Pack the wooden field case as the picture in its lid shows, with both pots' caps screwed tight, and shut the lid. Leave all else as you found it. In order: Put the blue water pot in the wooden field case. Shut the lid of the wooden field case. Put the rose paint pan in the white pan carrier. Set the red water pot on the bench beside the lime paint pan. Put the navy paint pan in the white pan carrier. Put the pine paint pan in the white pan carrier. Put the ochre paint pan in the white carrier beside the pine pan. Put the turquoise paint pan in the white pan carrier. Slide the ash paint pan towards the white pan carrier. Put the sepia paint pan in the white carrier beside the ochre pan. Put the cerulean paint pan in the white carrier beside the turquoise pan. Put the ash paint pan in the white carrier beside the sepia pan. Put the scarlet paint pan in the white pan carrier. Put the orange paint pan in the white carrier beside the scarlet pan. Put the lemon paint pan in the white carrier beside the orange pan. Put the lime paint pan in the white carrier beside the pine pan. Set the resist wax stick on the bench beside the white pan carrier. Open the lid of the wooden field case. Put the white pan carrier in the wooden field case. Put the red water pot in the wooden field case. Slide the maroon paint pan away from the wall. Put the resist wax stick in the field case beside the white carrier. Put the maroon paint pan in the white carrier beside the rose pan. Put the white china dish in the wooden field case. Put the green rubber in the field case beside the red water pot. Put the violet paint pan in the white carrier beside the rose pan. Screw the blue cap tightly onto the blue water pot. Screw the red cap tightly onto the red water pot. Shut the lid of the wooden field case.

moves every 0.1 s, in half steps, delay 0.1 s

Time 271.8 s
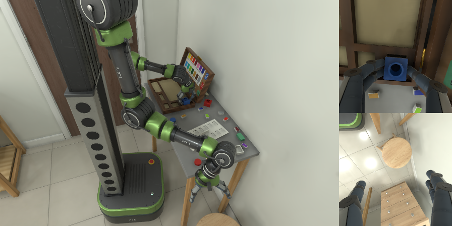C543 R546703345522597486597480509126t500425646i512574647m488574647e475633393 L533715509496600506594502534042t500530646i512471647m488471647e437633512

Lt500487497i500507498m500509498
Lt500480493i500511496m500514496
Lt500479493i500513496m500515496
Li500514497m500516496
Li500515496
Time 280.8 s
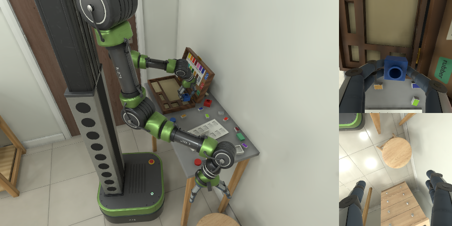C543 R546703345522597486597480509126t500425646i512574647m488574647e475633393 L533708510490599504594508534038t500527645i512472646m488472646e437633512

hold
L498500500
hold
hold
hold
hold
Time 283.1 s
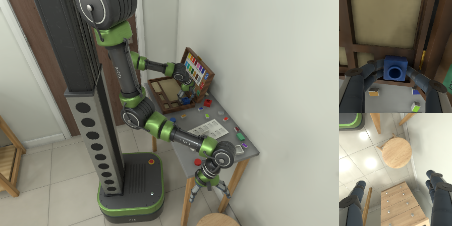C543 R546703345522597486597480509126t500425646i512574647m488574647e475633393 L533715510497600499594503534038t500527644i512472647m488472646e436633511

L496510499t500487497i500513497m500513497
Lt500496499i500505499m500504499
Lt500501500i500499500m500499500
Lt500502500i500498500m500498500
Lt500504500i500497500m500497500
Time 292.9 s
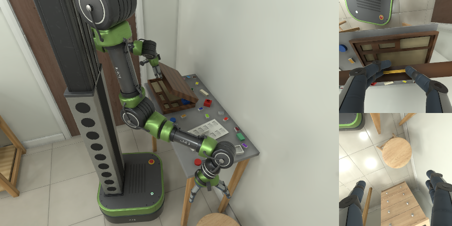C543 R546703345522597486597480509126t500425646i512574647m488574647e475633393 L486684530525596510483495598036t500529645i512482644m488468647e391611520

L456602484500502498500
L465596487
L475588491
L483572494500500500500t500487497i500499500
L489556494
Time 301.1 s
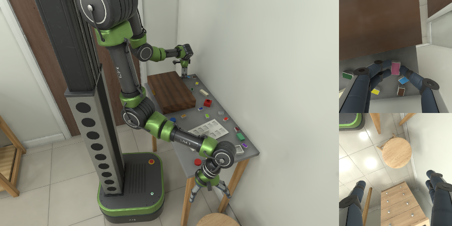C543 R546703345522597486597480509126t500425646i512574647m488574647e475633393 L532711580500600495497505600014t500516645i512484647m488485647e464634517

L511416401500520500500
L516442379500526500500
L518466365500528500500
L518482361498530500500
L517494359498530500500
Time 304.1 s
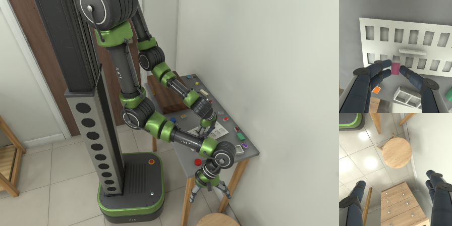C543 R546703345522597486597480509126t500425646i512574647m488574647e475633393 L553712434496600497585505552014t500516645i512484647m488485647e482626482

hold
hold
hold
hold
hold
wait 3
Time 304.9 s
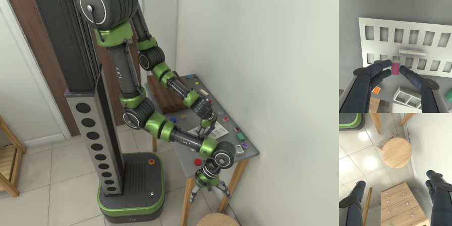C543 R546703345522597486597480509126t500425646i512574647m488574647e475633393 L553713434496600497585505552014t500516645i512484647m488485647e482626482

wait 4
L498508502500502500500
L500520502500504500500
L500528502
L498528502
L498522502
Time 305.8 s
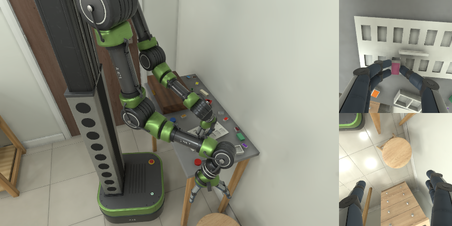C543 R546703345522597486597480509126t500425646i512574647m488574647e475633393 L554717434495600498586505550014t500516645i512484647m488485647e483625481

L498514502
hold
hold
L498500502t500492497i500508497m500507498
Lt500494498i500506498m500505498
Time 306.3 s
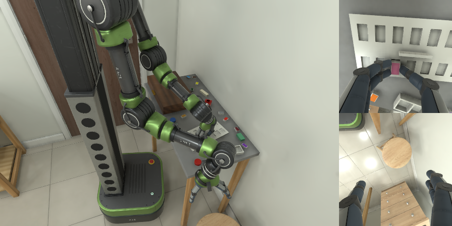C543 R546703345522597486597480509126t500425646i512574647m488574647e475633393 L554718434496600497586505550014t500516645i512484647m488485647e484624480

Lt500498499i500502499m500502499
Lt500501500i500499500m500499500
Lt500502500i500498500m500498500
Lt500504500i500497500m500497500
hold
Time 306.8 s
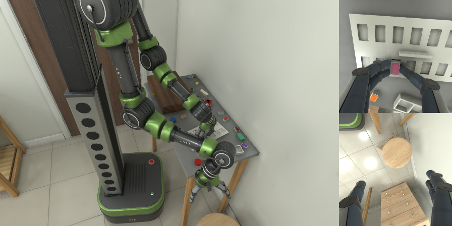C543 R546703345522597486597480509126t500425646i512574647m488574647e475633393 L553718434496600498586505550019t500517645i512481647m488482647e484624480

hold
hold
Lt500502501
Lt500502501
hold
Lt500502501
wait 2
L501478510500502500500t500503501
L505458525500506500500
L512450560500514500500t500501500
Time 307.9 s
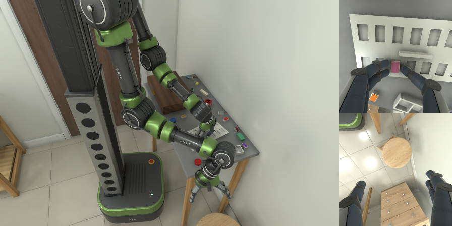C543 R546703345522597486597480509126t500425646i512574647m488574647e475633393 L554717434496600498587505550024t500521646i512480647m488481647e483625482

L518458593500520500500t500503500i500497500m500496500
L525472618500526500500i500496500
L527480629500528500500t500503500m500496500
L529486631500530500500
L529490631500530498500
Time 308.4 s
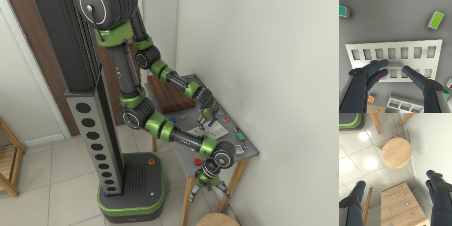C543 R546703345522597486597480509126t500425646i512574647m488574647e475633393 L559710455495600498593506535031t500525646i512477647m488477647e474631497

L528492627500528498500
L524494620500526498500
L518502593500520500500
L512512562500514500500
L504516531
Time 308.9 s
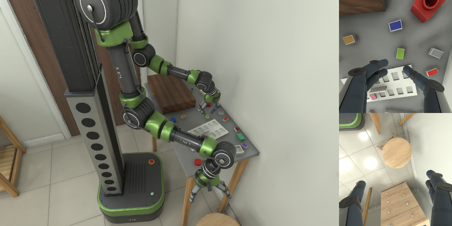C543 R546703345522597486597480509126t500425646i512574647m488574647e475633393 L564709479495600499598506517032t500525646i512476647m488476647e470633504

L500512512
L500506502
hold
hold
hold
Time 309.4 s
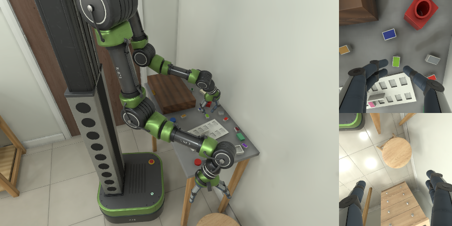C543 R546703345522597486597480509126t500425646i512574647m488574647e475633393 L565711482495600499599506515032t500525646i512476647m488476647e470633504

L498516502
L498532502
L498544502
L498546502t500495500i500505500m500505500
L498536500t500491500i500508500m500509500
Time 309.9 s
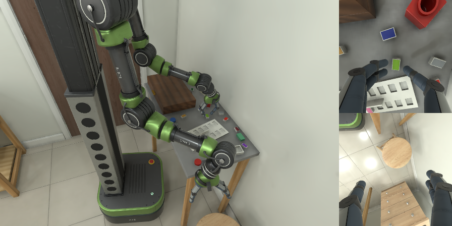C543 R546703345522597486597480509126t500425646i512574647m488574647e475633393 L565718482494600499599506515030t500524646i512477647m488477647e472632504

L498522500t500495499i500504499m500504499
Lt500497500i500503500m500503500
Lt500495500i500505500m500506500
Lm500505500
L498502502t500499499i500501499m500501499
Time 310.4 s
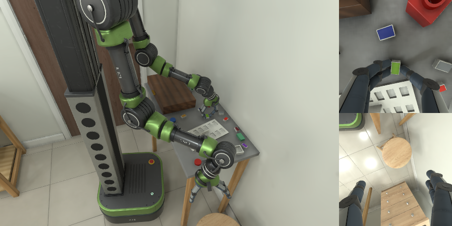C543 R546703345522597486597480509126t500425646i512574647m488574647e475633393 L565720481495600499599505515016t500517646i512484647m488484647e473632503

Lt500496497i500502498m500502498
Lt500493497i500505498m500505498
Lt500491497i500506498m500506498
hold
Lt500493498i500506498m500506498
hold
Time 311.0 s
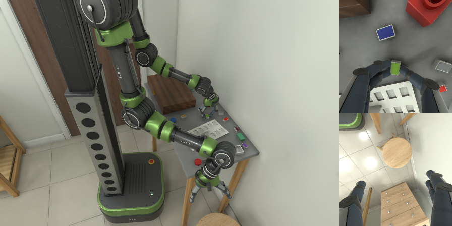C543 R546703345522597486597480509126t500425646i512574647m488574647e475633393 L565720481495600499599505515015t500516645i512484646m488484646e474632503

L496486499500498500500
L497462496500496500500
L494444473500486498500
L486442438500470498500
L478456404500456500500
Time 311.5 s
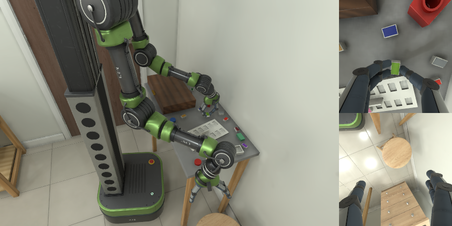C543 R546703345522597486597480509126t500425646i512574647m488574647e475633393 L564713477495600499597505522015t500516645i512484646m488484646e471632503

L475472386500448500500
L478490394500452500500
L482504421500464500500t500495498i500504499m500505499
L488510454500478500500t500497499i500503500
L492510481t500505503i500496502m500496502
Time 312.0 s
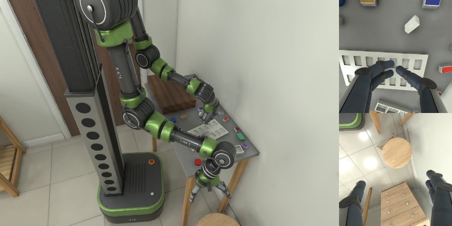C543 R546703345522597486597480509126t500425646i512574647m488574647e475633393 L560711458496600498586504550001t500508642i512490645m488490645e477630495

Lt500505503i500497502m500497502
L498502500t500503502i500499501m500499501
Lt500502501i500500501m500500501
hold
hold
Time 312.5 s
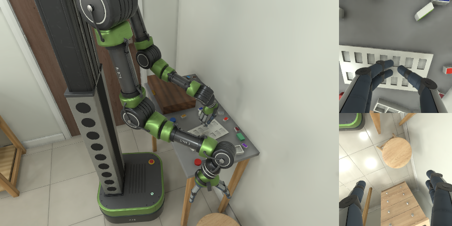C543 R546703345522597486597480509126t500425646i512574647m488574647e475633393 L560712457496600498585505552009t500513646i512487647m488488647e477630494

L494482513498500502500t500507500i500494500m500493500
L488468531497502506500t500515500i500485500m500485500
L478464562492504513500t500522500i500478500m500478500
L468472587489506521500t500519500i500480500m500480500
L462484604487506524500
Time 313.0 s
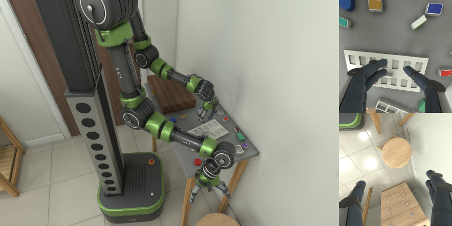C543 R546703345522597486597480509126t500425646i512574647m488574647e475633393 L557707465489599494586512550049t500534646i512468647m488468647e473632499

L462492606487506524500
L468502589489506519500
L477510564492504513500
L487512535495502507500
L492512515
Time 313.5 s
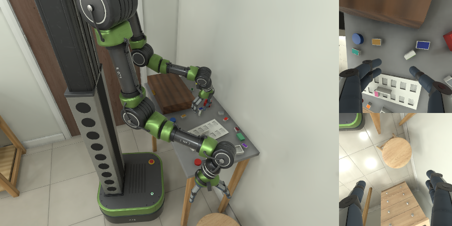C543 R546703345522597486597480509126t500425646i512574647m488574647e475633393 L551708482476596487585527545060t500539646i512462647m488462647e467633505

L495510505
hold
hold
L500500500
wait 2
L498500502
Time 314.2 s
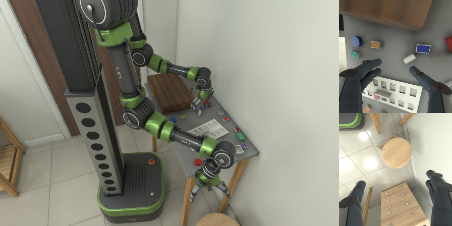C543 R546703345522597486597480509126t500425646i512574647m488574647e475633393 L551709482476596487585527545060t500539646i512462647m488462647e468633505

hold
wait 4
L498512500500492500500
L498524500500484500500
L498536500
L498538500500492500500
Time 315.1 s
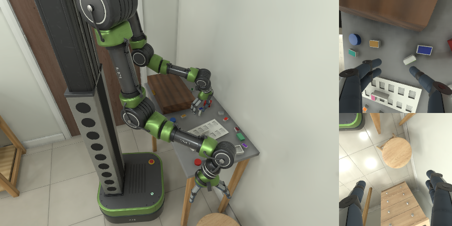C543 R546703345522597486597480509126t500425646i512574647m488574647e475633393 L550713482476596486582528551060t500539646i512462647m488462647e469633505

L498530500
L498518500
L496508501
L494502503
L492498503
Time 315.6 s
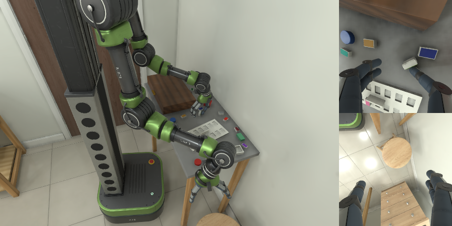C543 R546703345522597486597480509126t500425646i512574647m488574647e475633393 L550717482476596485581528551060t500539646i512462647m488462647e470633505

L492494503
L492492503
L492492503
L490492503
L487492504
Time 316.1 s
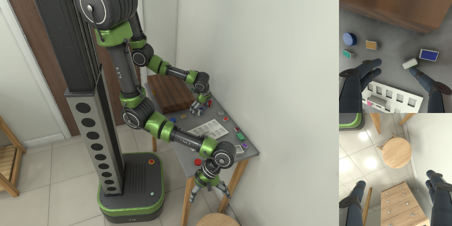C543 R546703345522597486597480509126t500425646i512574647m488574647e475633393 L549716482477596485581528551060t500539646i512462647m488462647e468633505

L485492506
L485492506
L485492506
L485492504
L490484503
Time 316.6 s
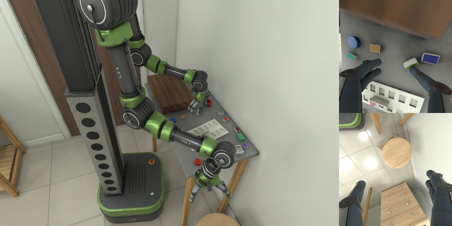C543 R546703345522597486597480509126t500425646i512574647m488574647e475633393 L546714483477596485581528551060t500539646i512462647m488462647e464634506

L494472501
L498466502
L498468502
L498478502
hold
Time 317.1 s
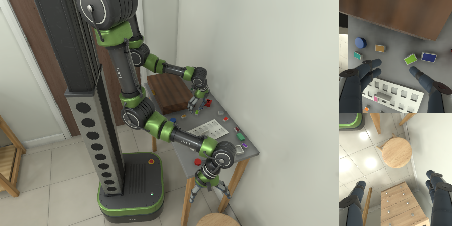C543 R546703345522597486597480509126t500425646i512574647m488574647e475633393 L545709483477596485581528551060t500539646i512462647m488462647e463634507

hold
hold
L509480511504492499500t500499500i500501500m500501500
L521462525507484495500t500496499i500503499m500503499
L544456550513468492500t500499500i500501500m500501500
L561466573520456487500
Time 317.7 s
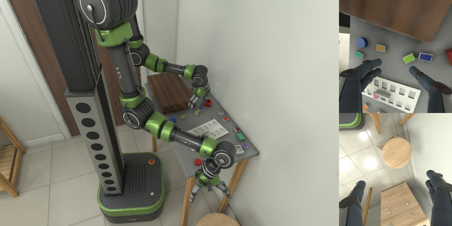C543 R546703345522597486597480509126t500425646i512574647m488574647e475633393 L548705486479597486579525557056t500537645i512464646m488464646e464634507

L575480589522446485500
L580492595522442483500
L580506595521442481500
L573518588519444480500
L552530563514460484500
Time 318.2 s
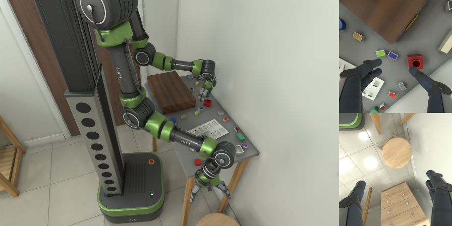C543 R546703345522597486597480509126t500425646i512574647m488574647e475633393 L564702504494600495552507585058t500538646i512463647m488463647e475632506

L529536536509476491500
L510532515
L501520504
L498510502500500498500
hold
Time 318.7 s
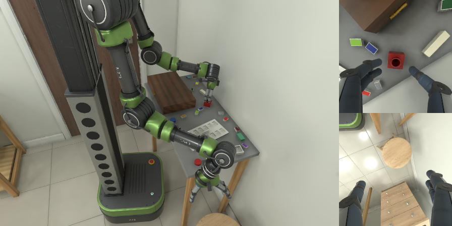C543 R546703345522597486597480509126t500425646i512574647m488574647e475633393 L570709511499600500539500592058t500538646i512463647m488463647e480630506

hold
hold
L498514502
L496532501
L496544503
